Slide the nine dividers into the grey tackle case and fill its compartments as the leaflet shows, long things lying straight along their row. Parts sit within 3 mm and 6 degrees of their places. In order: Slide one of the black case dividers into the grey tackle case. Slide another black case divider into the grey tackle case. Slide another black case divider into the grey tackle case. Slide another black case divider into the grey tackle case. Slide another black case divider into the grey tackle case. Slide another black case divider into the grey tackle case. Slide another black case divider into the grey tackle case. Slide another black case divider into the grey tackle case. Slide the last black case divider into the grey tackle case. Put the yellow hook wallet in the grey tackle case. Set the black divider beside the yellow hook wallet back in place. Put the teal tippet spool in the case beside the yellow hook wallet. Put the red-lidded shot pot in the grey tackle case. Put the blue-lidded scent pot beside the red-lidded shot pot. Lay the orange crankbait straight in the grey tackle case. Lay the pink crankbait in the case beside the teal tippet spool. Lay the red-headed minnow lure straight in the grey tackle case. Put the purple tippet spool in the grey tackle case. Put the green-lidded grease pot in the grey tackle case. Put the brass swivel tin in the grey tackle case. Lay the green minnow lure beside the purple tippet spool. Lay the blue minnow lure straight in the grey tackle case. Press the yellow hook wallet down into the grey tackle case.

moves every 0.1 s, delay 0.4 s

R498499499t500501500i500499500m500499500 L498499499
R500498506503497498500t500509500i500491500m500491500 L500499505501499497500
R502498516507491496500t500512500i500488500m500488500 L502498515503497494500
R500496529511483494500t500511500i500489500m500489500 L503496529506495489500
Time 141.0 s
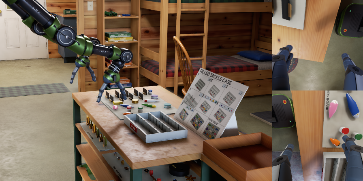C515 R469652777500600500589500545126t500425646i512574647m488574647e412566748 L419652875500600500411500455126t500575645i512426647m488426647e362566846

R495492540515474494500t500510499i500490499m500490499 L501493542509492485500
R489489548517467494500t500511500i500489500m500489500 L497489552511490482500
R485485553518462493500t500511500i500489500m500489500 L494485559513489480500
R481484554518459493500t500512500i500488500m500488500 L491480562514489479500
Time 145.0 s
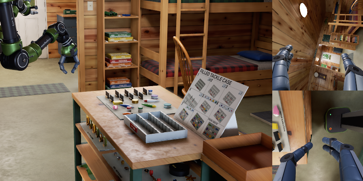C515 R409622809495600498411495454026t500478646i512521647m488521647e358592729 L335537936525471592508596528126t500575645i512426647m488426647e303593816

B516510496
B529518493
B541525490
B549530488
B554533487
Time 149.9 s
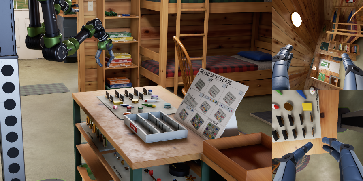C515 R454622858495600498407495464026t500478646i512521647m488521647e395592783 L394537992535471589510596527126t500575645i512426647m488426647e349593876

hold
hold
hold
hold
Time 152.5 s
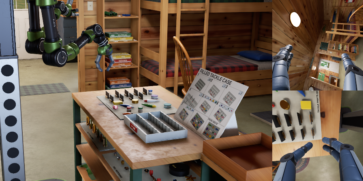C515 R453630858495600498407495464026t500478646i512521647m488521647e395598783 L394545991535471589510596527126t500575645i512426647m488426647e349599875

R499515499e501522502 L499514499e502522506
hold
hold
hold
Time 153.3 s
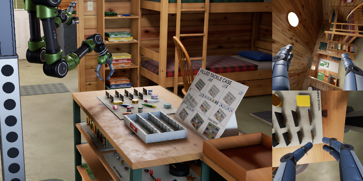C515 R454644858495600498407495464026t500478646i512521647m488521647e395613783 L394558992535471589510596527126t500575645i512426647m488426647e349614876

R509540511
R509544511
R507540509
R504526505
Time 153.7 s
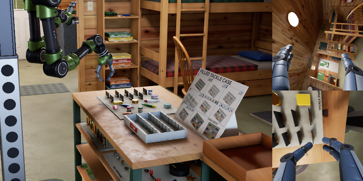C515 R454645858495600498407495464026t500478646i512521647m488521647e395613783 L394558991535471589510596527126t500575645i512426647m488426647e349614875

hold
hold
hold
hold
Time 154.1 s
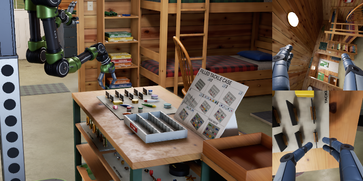C515 R457659862495600498407494464026t500478646i512521647m488521647e397613785 L394559992535471589510596527126t500575645i512426647m488426647e349614876

hold
hold
R500500499
R500500500
hold
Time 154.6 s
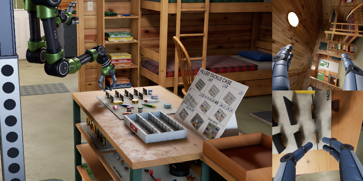C515 R457661862495600498407495464026t500478646i512521647m488521647e397613785 L394559991535471589510596527126t500575645i512426647m488426647e349614875

hold
R500499499
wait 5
R499506498500501500500t500505500i500494500m500494500
R499512498
R499516498t500505500i500494500m500494500
R500515498t500505500i500494500m500494500
R500511498t500505500i500494500m500494500
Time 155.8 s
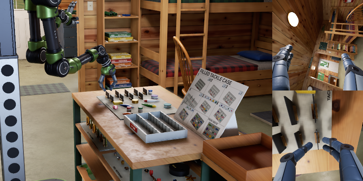C515 R458661863495600498407495464026t500478646i512521647m488521647e397613785 L394559992535471589510596527126t500575645i512426647m488426647e349614875

R500508498t500505500i500494500m500494500
Rt500505500i500494500m500494500
Rt500505500i500494500m500494500
Rt500505500
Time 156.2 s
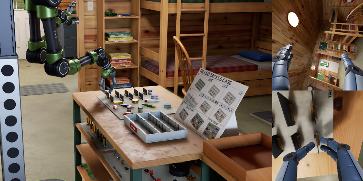C515 R458666862495600498407494465012t500485646i512513647m488513647e397613785 L394559992535471589510596527126t500575645i512426647m488426647e349614875

R499499499t500504498i500496498m500496498
R499497499t500511494i500491495m500490495
R499494499t500518490i500485492m500485492
R500488499t500520489i500484492m500484492
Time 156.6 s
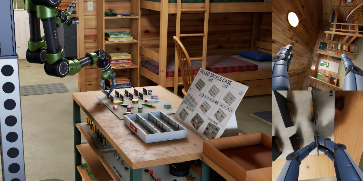C515 R458668862495600498407495465001t500489646i512508647m488508647e397613785 L394559991535471589510596527126t500575645i512426647m488426647e349614875

R500484499i500484492m500484492
R500478499
R500475497500501500500
R503476488500504500500
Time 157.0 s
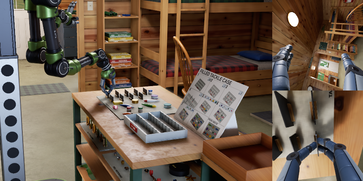C515 R458667862495600498407495465000t500492645i512506646m488506647e396613785 L394559992535471589510596527126t500575645i512426647m488426647e349614875

R508481475500510500500
R515486456500517500500
R521488441500523500500
R525489429500528500500
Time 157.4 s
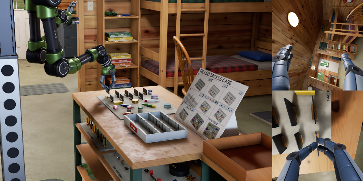C515 R458660862495600498406495465000t500492644i512506646m488506647e397613785 L394559992535471589510596527126t500575645i512426647m488426647e349614875

R527490423500530500500
R528491420500532500500
R529493419499532500500
R529495419499532500500
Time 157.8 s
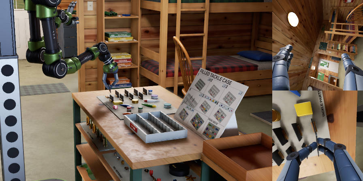C515 R463655848495600499402495483000t500492644i512506646m488506647e395613781 L394559992535471589510596527126t500575645i512426647m488426647e349614875

R529496419499532500500
R528498419499532500500
R529499419499532499500
R529502419499532500500
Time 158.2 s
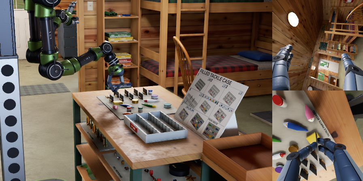C515 R471653827494600502401494513000t500492644i512506646m488506647e391614775 L394558991535471589510596527126t500575645i512426647m488426647e349614875

R529503419499532500500
R529505419499532500500
R528506420498532500500
R528507422498532500500
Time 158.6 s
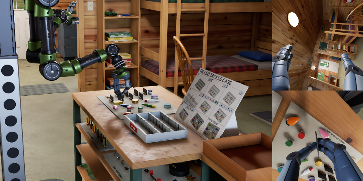C515 R481652798495600504414494551000t500492644i512506646m488506647e390614774 L394558991535471589510596527126t500575645i512426647m488426647e349614875

R526508425498530500500
R523509436499525499500
R518510450499519499500t500518491m500483492
R511507469499512499500
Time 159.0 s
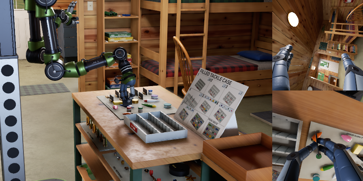C515 R491654772496600505437493578000t500492644i512506646m488506647e396613774 L394558991535471589510596527126t500575645i512426647m488426647e349614875

hold
hold
hold
hold
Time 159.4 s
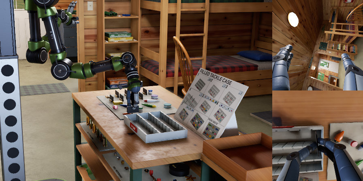C515 R498657753498600506461494592000t500492644i512506646m488506647e406612772 L394558991535471589510596527126t500575645i512426647m488426647e349614875

hold
hold
hold
hold
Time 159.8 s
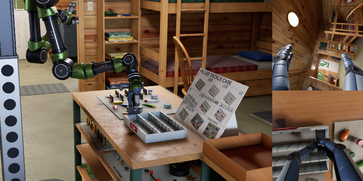C515 R499657750498600505464495593000t500492644i512506646m488506647e408612771 L394558991535471589510596527126t500575645i512426647m488426647e349614875

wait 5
R498500500501501501500
R496502499504501502500
R495503498505501502500
R496504498
R498504499
R499504500
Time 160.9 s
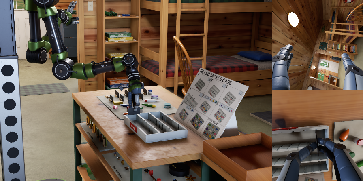C515 R499657750498600505464495593000t500492644i512506646m488506647e408612771 L394558991535471589510596527126t500575645i512426647m488426647e349614875

R499503500
R499503500
R499504500
R499505500
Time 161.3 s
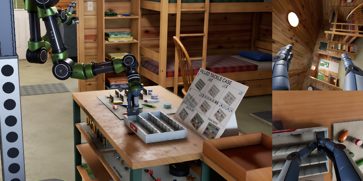C515 R498659750496599509465490593000t500492644i512506646m488506647e408612771 L394558991535471589510596527126t500575645i512426647m488426647e349614875

R499506499i500483492m500483491
R499506499
R499507499
R499506500
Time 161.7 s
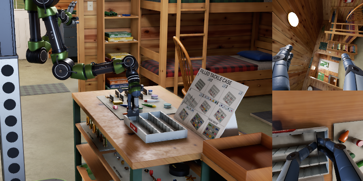C515 R498660750496599509465490593000t500492644i512506646m488506647e408612771 L394558991535471589510596527126t500575645i512426647m488426647e349614875

R499506500
R499506500
R499506500
R499506500
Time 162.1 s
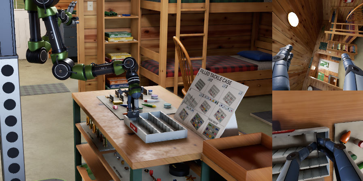C515 R498662750496599509465490593000t500492645i512506647m488506647e408612771 L394558991535471589510596527126t500575645i512426647m488426647e349614875

R499507500
R499507499
R499507499
R499506499
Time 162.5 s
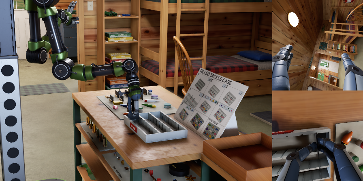C515 R498664750496599509465490593000t500492645i512506647m488506647e408612771 L394558991535471589510596527126t500575645i512426647m488426647e349614875

R499505500
hold
hold
hold
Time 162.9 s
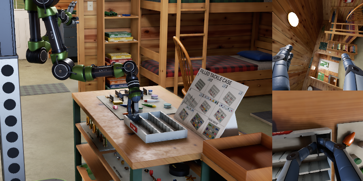C515 R498667750496599509465490593000t500492645i512506647m488506647e408612771 L394558991535471589510596527126t500575645i512426647m488426647e349614875

R499500500t500514493i500486493m500486493
R499501500t500505498i500495498m500494498
R499500500t500499500i500501500m500501500
R499498500t500498500i500502500m500502500
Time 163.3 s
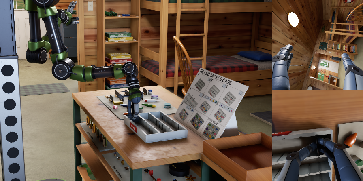C515 R498668750496599509465490593000t500492645i512506647m488506647e408612771 L394558991535471589510596527126t500575645i512426647m488426647e349614875

R499494499t500497500i500503500m500503500
R499489499t500497500i500504500m500504500
R499483499t500489500i500512500m500512500
R498478502500499500500i500512500m500512500
R495478511500495500500
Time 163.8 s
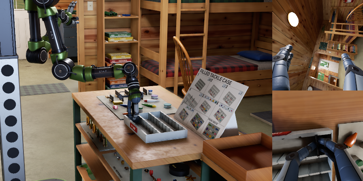C515 R498668750496599509465490593002t500489645i512508647m488508647e408612771 L394558991535471589510596527126t500575645i512426647m488426647e349614875

R491481523500489500500
R485485540500481500500
R480487554499474500500
R477488565499468499500
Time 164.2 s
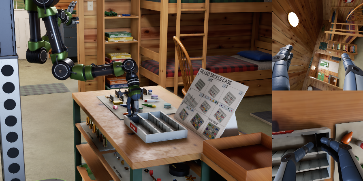C515 R498664750496599509465490593019t500481645i512517647m488517647e408612771 L394558991535471589510596527126t500575645i512426647m488426647e349614875

R474490571499465499500
R473492573500464499500
R473494574500464500500
R473496574501464499500
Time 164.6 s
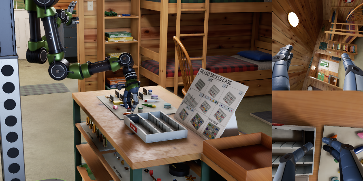C515 R493658763495600507446491583026t500478645i512521647m488521647e402613773 L394558991535471589510596527126t500575645i512426647m488426647e349614875

R473498574501463499500
R473500574501463499500
R473501574501463499500
R473504575501464499500
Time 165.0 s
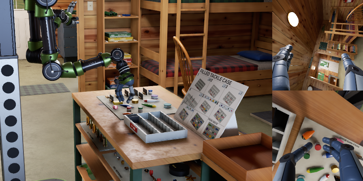C515 R486656783494600504420493560026t500478645i512521647m488521647e392614774 L394558991535471589510596527126t500575645i512426647m488426647e349614875

R472506574501464500500
R473508573501465500500
R475509569501466500500
R479511558501471499500
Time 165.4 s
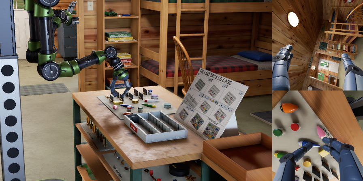C515 R478655807494600501403494523026t500478645i512521647m488521647e388614773 L394558991535471589510596527126t500575645i512426647m488426647e349614875

R483511545502477499500
R489508528502486500500
hold
R498502504
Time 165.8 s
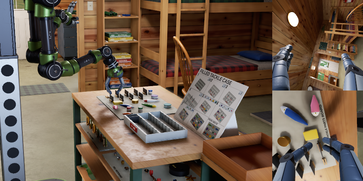C515 R468658833494600498402494479026t500478645i512521647m488521647e390614774 L394559991535471589510596527126t500575645i512426647m488426647e349614875

hold
hold
hold
hold
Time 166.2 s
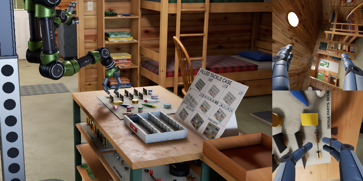C515 R465660843495600498407495464026t500478645i512521647m488521647e392614776 L394559991535471589510596527126t500575645i512426647m488426647e349614875

hold
R500499499
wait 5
R499507498t500504501i500494500m500494500
R499513498
R499518497t500504501i500494500m500494500
R499518497t500506500i500494500m500494500
R500513498t500506500i500494500m500494500
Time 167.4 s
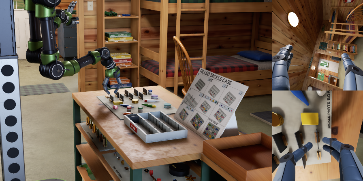C515 R465661843495600498407495464026t500478645i512521647m488521647e392614776 L394559991535471589510596527126t500575645i512426647m488426647e349614875

R499509498t500506500i500494500m500494500
R500504499t500506500i500494500m500494500
Rt500506500i500494500m500494500
Rt500506499i500495499m500495499
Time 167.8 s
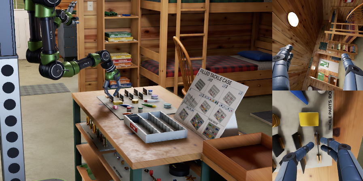C515 R465665842495600498407495464015t500483646i512514647m488514647e391614776 L394559991535471589510596527126t500575645i512426647m488426647e349614875

R499499499t500506497i500495498m500495498
R499497499t500513492i500490494m500489494
R499493499t500520488i500484491m500484491
R499488499
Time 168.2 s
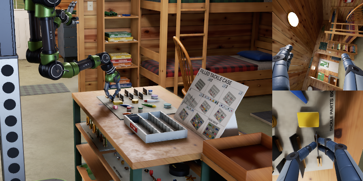C515 R465668842495600498407495464002t500489646i512508647m488508647e391614775 L394558991535471589510596527126t500575645i512426647m488426647e349614875

R500482499
R500476500
R500473497499501500500
R504475488499505500500m500484492
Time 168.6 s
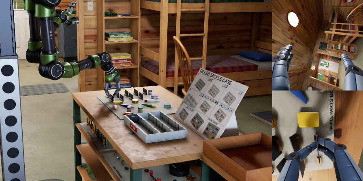C515 R465667842495600498407495464000t500492645i512507646m488506646e391614775 L394559991535471589510596527126t500575645i512426647m488426647e349614875

R508480475499511500500
R515484456500519500500
R520487440500526500500
R525488428500532500500
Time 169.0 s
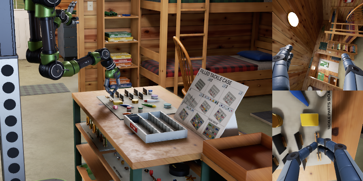C515 R465661842495600498407495464000t500492644i512506646m488506646e391614776 L394558991535471589510596527126t500575645i512426647m488426647e349614875

R527490422500535500500
R528492419500536500500
R529493418499536499500
R529495418499536500500
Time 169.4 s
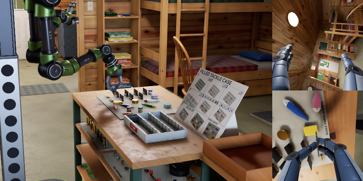C515 R469655831495600499402495480000t500492644i512506646m488506646e390614774 L394559992535471589510596527126t500575645i512426647m488426647e349614875

R529497418499537500500
R529499418499537500500
R529502417499537500500
R529504417498536499500
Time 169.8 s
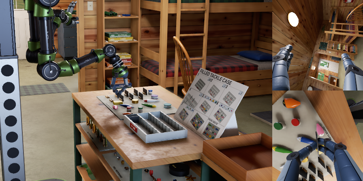C515 R478652806494600502402494519000t500492644i512506646m488506646e388614773 L394558991535471589510596527126t500575645i512426647m488426647e349614875

R528506417498536500500
R527507420498535500500
R526508424499534500500
R523510435499529499500
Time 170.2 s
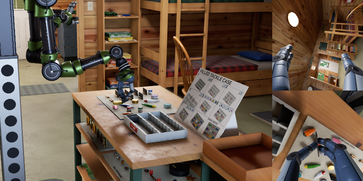C515 R488651780495600504418494556000t500492644i512506646m488506646e393614774 L394558991535471589510596527126t500575645i512426647m488426647e349614875

R518510449499522499500
R511508468499514499500t500518491i500484492
hold
hold
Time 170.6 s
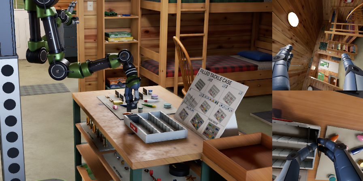C515 R497654755497600505446494584000t500492644i512506646m488506646e404612772 L394558991535471589510596527126t500575645i512426647m488426647e349614875

hold
R499499500 L499500500
hold
hold
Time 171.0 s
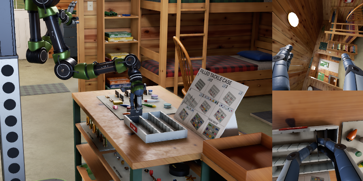C515 R501657741498600506464494593000t500492644i512506646m488506646e412611769 L394558991535471589510596527126t500575645i512426647m488426647e349614875

hold
R499499501
hold
hold
hold
